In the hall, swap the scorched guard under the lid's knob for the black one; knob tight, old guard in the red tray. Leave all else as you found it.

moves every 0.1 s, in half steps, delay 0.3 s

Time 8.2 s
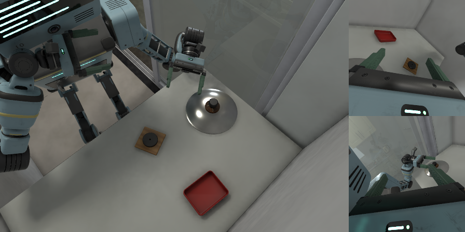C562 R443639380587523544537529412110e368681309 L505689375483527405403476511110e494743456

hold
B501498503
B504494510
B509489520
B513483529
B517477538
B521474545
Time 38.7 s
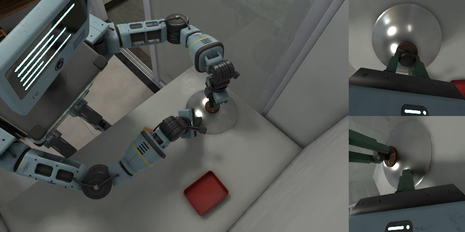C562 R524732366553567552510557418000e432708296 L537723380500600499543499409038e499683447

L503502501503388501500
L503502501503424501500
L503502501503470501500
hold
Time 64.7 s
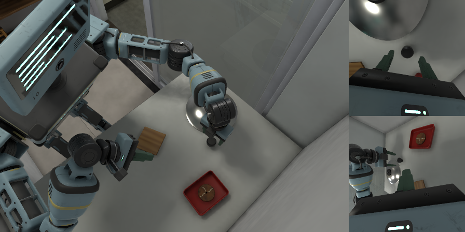C562 R479684309572568515461556427000e406692248 L534723341500600500575500434066e502682410

L502508499500500500491
L501518497500500500483
L499530498
L498536501
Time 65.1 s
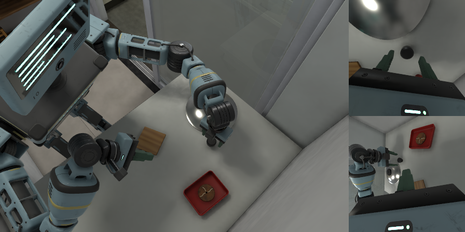C562 R479684309572568515461556427000e405692248 L534725341500600500576500435066e502683410

L500534500
L500526500
L500514500
hold
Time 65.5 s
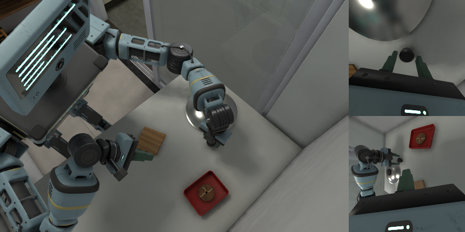C562 R479684309572568515461556427000e405692248 L534731340500600500576500435049e501686410

L500500500
L500500500500500500478
hold
hold
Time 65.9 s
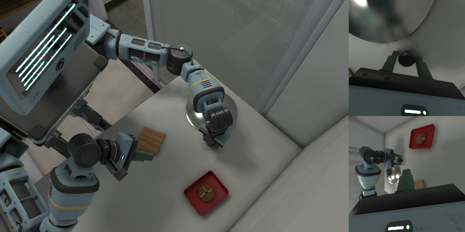C562 R479684309572568515461556427000e405692248 L534734340500600500576500435049e501688410

hold
hold
hold
R513510517498496501500 L500480500
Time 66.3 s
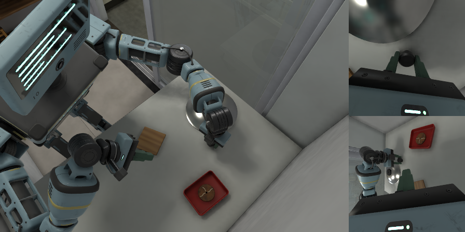C562 R479684309572568515461556427000e405692248 L534734340500600500576500435038e501688410

R526522535499490503500 L501456502500498500500e503472503
R543536557499482503500 L503432518500490500500
R555544571499476503500 L505422541501478502500
R562550579499474503500 L507434570500464500500
R563552583499472503500 L509456591500450500500
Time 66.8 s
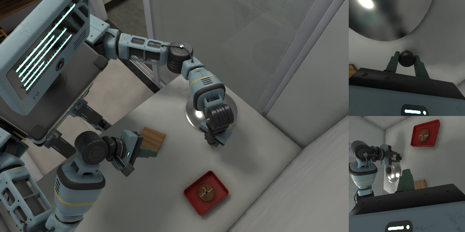C562 R483687314570569518465555425000e408693251 L534728341500600500577500437038e501685410

R565554587501472502500 L510478605501442502500
R564552585500472500500 L509494608501442502500
R563554583499472498500 L508504602501446502500
R564554585501472497500 L507506587500452500500
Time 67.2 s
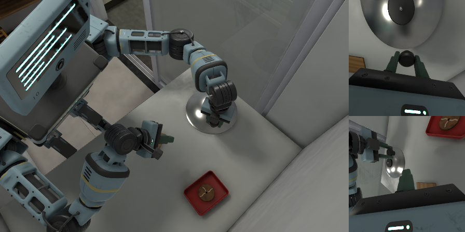C562 R494697329564571529477554419000e418697261 L535716354501600500591499458038e503680423

R566554584503474497500 L505512558500468500500
R562556579503476497500 L502516529501484502500
R556566569503482497500 L500512511503494501500
R549570556503488497500
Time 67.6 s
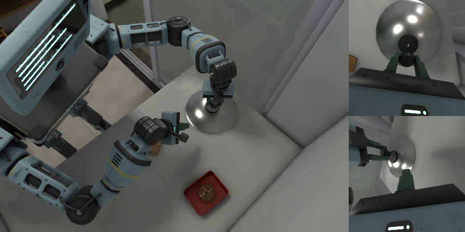C562 R509709348557571542495554416000e426701276 L537716376500600500600500498038e501681442

R536560540501494497500
R522542524
R512522508
hold
